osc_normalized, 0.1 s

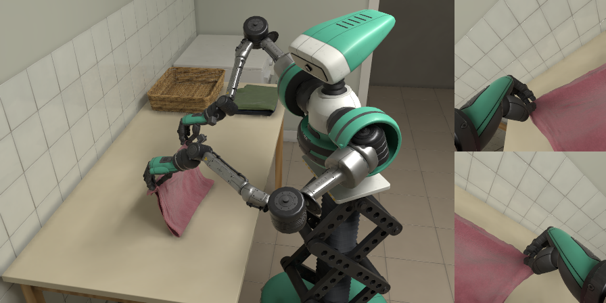R 461 -316 193, 32 -11 -94, 81 -49 33, 2, tips 14 36 124, 22 52 126, 3 53 128, -13 47 122, -28 49 109. L 599 -79 195, 27 -21 -94, -83 45 -33, 0, tips 16 -42 122, 21 -59 126, 3 -55 125, -13 -50 121, -28 -52 109. Base. Camera 676 1178 1046, -21 -83 -52, -96 27 -4

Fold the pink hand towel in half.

[0.042, -0.018, 0.058, -0.020, -0.039, 0.000, 1.00, 0.000, 0.000, 0.000, 0.000, 0.000, 0.000, 0.000, 0.000, 0.000, 0.000, 0.000, 0.000, 0.000, 0.000, 0.000, 0.040, -0.022, 0.055, -0.023, -0.039, 0.003, 1.00, 0.000, 0.000, 0.000, 0.000, 0.000, 0.000, 0.000, 0.000, 0.000, 0.000, 0.000, 0.000, 0.000, 0.000, 0.000, 0.000, 0.000, 0.000]
